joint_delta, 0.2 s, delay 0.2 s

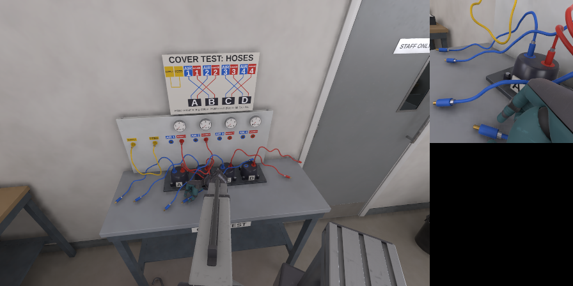R joints 68 73 80 51 -67 -49, 410 -445 874, 26 45 -86, 89 -45 3, 12, tips 15 26 122, 15 69 123, 6 36 87, -9 32 78, -19 32 71. Torso joints 699. Base. Head -64 35. Camera -9 90 1696, 35 -74 -58, -90 -43 0

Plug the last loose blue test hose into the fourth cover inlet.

R494486501504512489499t500500501i500500500m500500500r500500499l501501501 B500500500
